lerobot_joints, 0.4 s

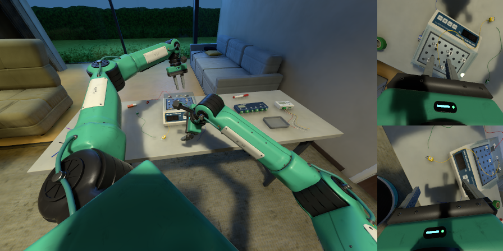R joints 72 -17 -73 88 -119 74 -36, 417 361 123, 6 61 -79, 71 53 47, 110. L joints 109 64 -104 62 -67 99 68, 614 585 173, -4 -29 -95, -93 35 -6, 29. Torso joints 516. Camera 116 60 514, 54 50 -67, 68 -74 0
{"right_j1.pos": 71.8, "right_j2.pos": -16.9, "right_j3.pos": -72.6, "right_j4.pos": 87.6, "right_j5.pos": -118.7, "right_j6.pos": 74.2, "right_j7.pos": -36.1, "right_grip.pos": 100, "left_j1.pos": 108.7, "left_j2.pos": 64.2, "left_j3.pos": -104.1, "left_j4.pos": 61.6, "left_j5.pos": -67.3, "left_j6.pos": 99.3, "left_j7.pos": 67.9, "left_grip.pos": 26, "t1.pos": 516.2}

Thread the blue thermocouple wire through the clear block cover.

{"right_j1.pos": 71.8, "right_j2.pos": -16.9, "right_j3.pos": -72.6, "right_j4.pos": 87.6, "right_j5.pos": -118.7, "right_j6.pos": 74.3, "right_j7.pos": -36.1, "right_grip.pos": 100, "left_j1.pos": 110.9, "left_j2.pos": 64.9, "left_j3.pos": -104.5, "left_j4.pos": 66.9, "left_j5.pos": -73.0, "left_j6.pos": 98.7, "left_j7.pos": 65.7, "left_grip.pos": 26, "t1.pos": 516.2}
